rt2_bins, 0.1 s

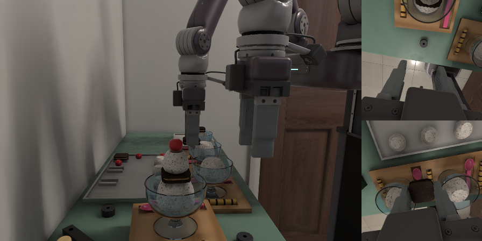R 400 92 121, 0 -1 -100, 1 -100 1, 42. L 324 332 172, 1 0 -100, 1 -100 0, 53. Base. Camera 448 701 272, -3 -98 -18, -100 3 1

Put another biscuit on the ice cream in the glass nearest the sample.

0 119 142 130 128 128 128 148 128 128 128 128 128 128 112 128 128 128
